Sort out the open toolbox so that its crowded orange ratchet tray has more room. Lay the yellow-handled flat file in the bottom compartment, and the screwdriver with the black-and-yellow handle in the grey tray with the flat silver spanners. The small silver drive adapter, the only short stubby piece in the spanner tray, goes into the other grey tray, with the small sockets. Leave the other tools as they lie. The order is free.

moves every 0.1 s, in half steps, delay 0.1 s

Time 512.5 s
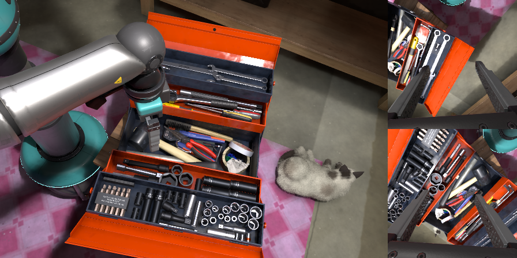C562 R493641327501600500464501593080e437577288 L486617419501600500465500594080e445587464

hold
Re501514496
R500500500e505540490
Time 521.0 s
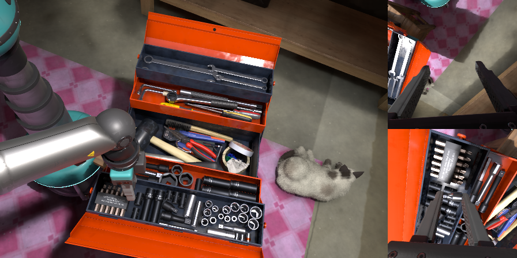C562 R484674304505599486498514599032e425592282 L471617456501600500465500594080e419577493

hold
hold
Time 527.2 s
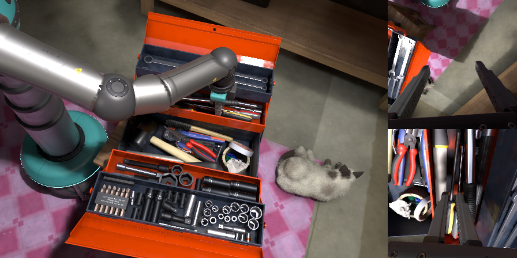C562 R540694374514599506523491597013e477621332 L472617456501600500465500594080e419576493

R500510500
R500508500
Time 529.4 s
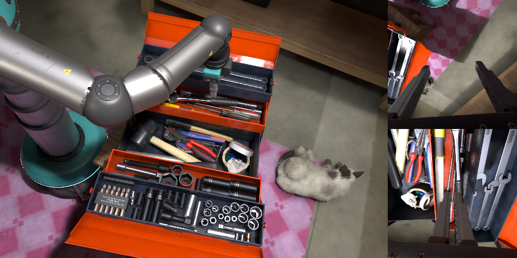C562 R532672378515599505522492597006e476612325 L471617456500600500465500594080e419576493

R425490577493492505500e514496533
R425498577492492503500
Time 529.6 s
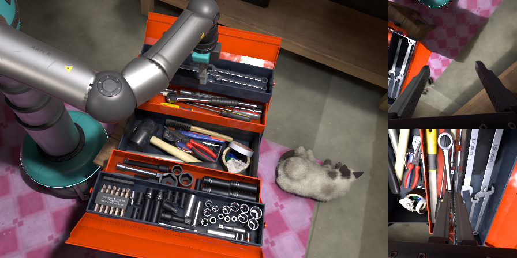C562 R524670386513599503519495598006e477611327 L472617456500600500465500594080e419576493

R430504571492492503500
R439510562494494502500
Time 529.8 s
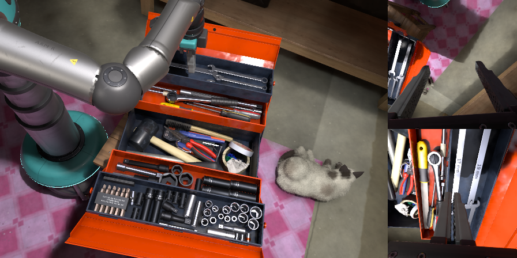C562 R516670394513599500516498599000e479611331 L471617456500600500465500594080e419577493

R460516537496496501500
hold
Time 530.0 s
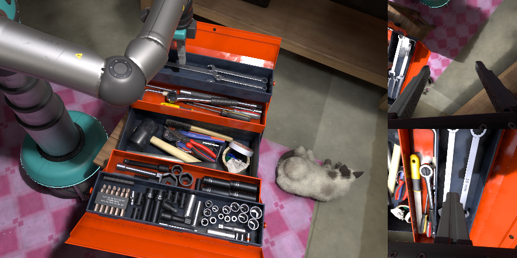C562 R510671400513599499514499599000e480612336 L472617456500600500465500594080e419577493

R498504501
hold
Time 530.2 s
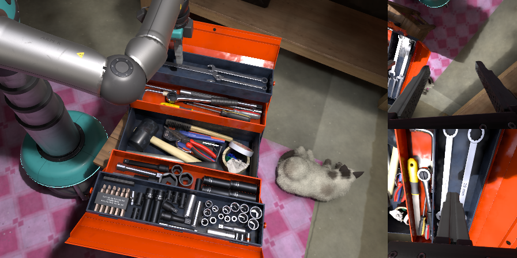C562 R509672401512599498514500599000e480613337 L472617456500600500465500594080e419577493

R503500497500500500524
R511498490
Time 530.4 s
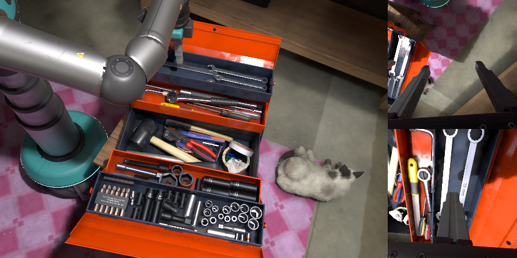C562 R509672401512599498514500599000e480613337 L471617456501600500465500594080e419577493

R524498479502502499500
R543498466
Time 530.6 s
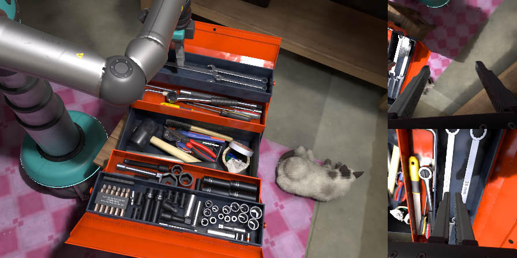C562 R511672399512599498514500599011e480613337 L471617456501600500465500594080e419577493

R557500452504504501500
R569498444504506501500
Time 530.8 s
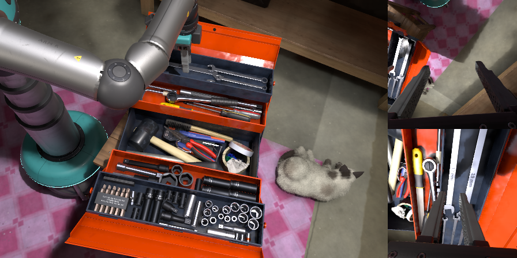C562 R516672395512599499515499599024e480613335 L471617456501600500465500594080e419577493

R574498440504506501500
R576498439504504501500
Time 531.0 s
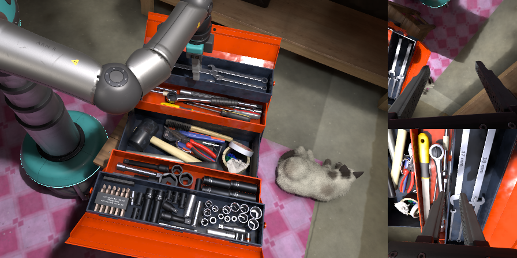C562 R522672390512599500517498599024e479612332 L471617456501600500465500594080e419577493

R576504439504504501500
R575514442506504498500
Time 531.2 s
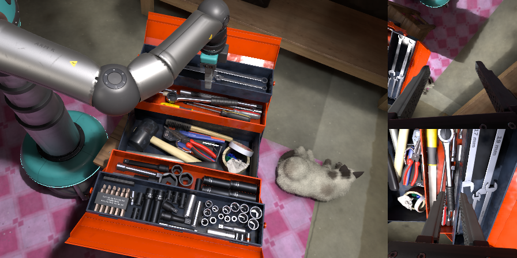C562 R530672383511599502519496598024e479612331 L471617456501600500465500594080e419577493

R566530452504504499500
R553548469502504499500
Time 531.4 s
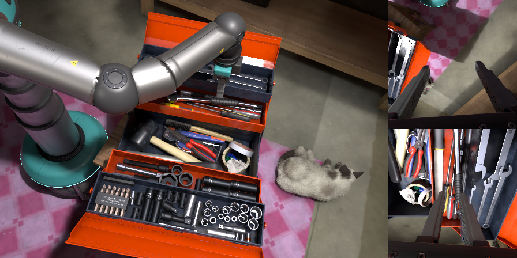C562 R540674375511599504521494598024e479612331 L471617456501600500465500594080e419577493

R536552483502504499500
R521542493
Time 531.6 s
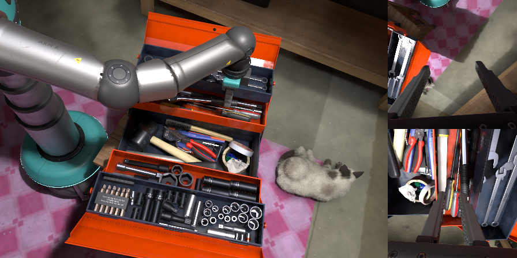C562 R544678373510599505522493597024e479614335 L471617456501600500465500594080e419577493

R509524497
hold
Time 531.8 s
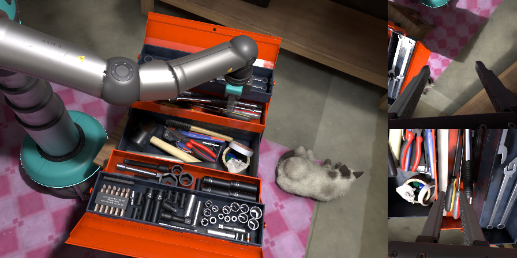C562 R546683372510599505523493597024e480615338 L472617456501600500465500594080e419577493

hold
hold
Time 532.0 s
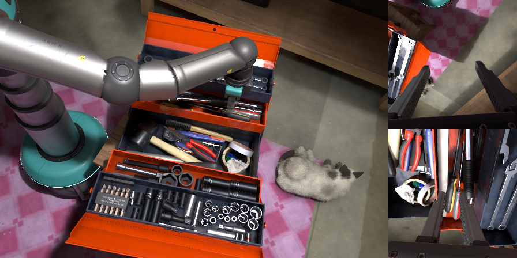C562 R547684372511599505522493597024e480616339 L472617456501600500465500594080e419577493

R501512502500502500500
R503524501
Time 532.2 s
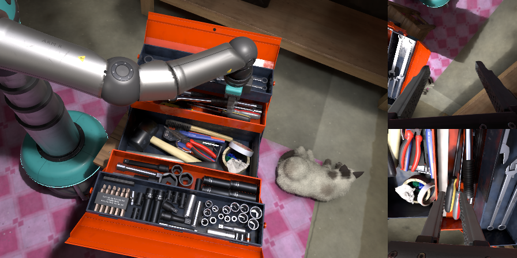C562 R547684372511599505522493597024e480616339 L472617456501600500465500594080e419577493

R503536501500502500500
R501540504500502500500
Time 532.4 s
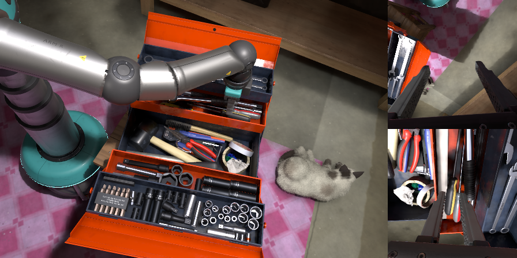C562 R547687372511599505523493597024e480617340 L472617456501600500465500594080e419577493

R501538502
R501530502
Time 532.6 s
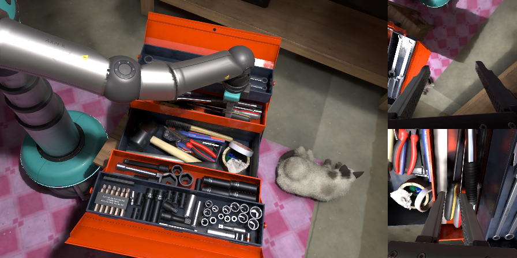C562 R547692372510599505524493597024e479619342 L472617456501600500465500594080e419577493

R500522500
R501516502
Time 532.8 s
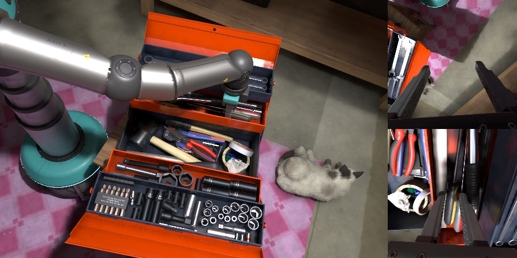C562 R547694372511599505524493597024e479621344 L472617456501600500465500594080e419577493

R501510502
hold
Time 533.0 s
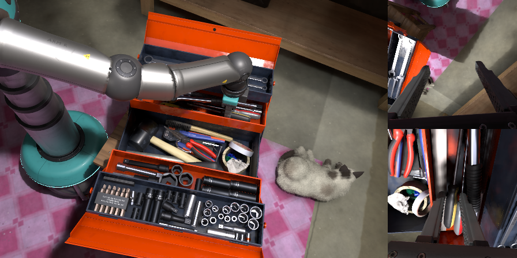C562 R547696372511599505524493597024e479621345 L471617456501600500465500594080e419577493

hold
R499502498500500500476
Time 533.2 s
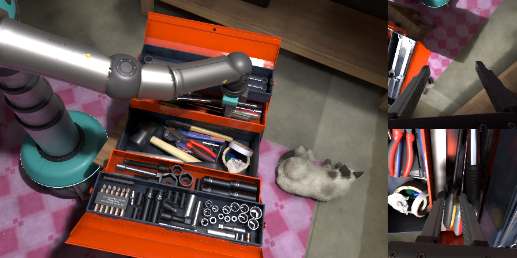C562 R547696372511599505524493597024e479621345 L471617456501600500465500594080e419577493

hold
hold
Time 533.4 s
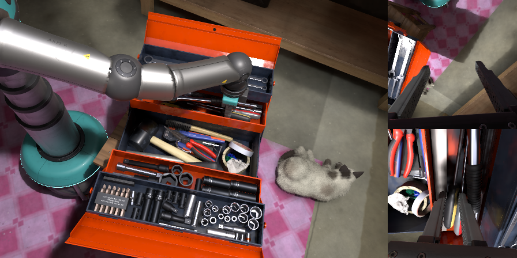C562 R547696372511599505524493597021e479621345 L471617456501600500465500594080e419577493

hold
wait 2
R499498498
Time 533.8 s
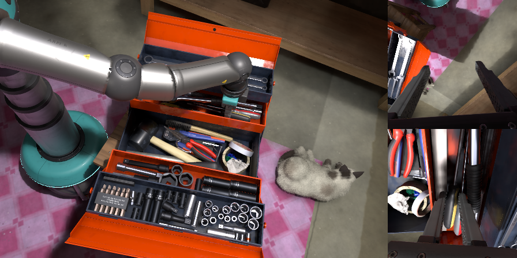C562 R547696372511599505524493597021e479622345 L471617456501600500465500594080e419577493

R501496496500496500500
R501492496500494500500
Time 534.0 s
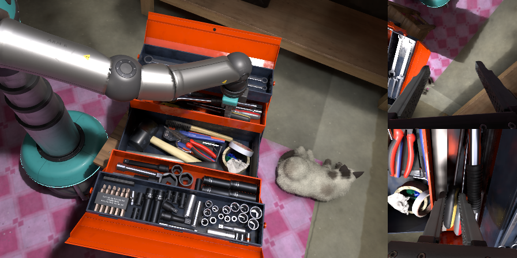C562 R547696372511599505524493597021e479622344 L472617456500600500465500594080e419577493

R500488494500494500500
R501474497501496502500e503480490
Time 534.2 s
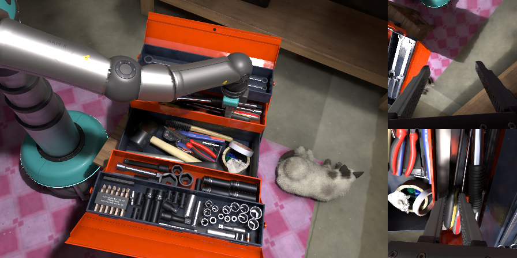C562 R547695371510599505521493597021e479621344 L472617456500600500465500594080e419577493

R499458498
R497446499501498504500
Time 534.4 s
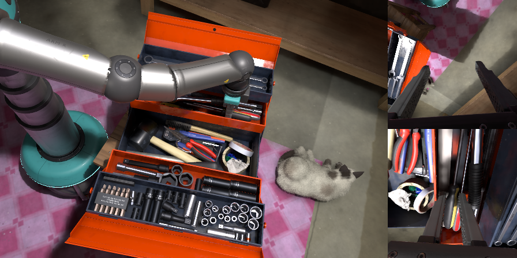C562 R547692371510599505520493598021e480620343 L472617456500600500465500594080e419577493

R496444501
R496454501501498502500
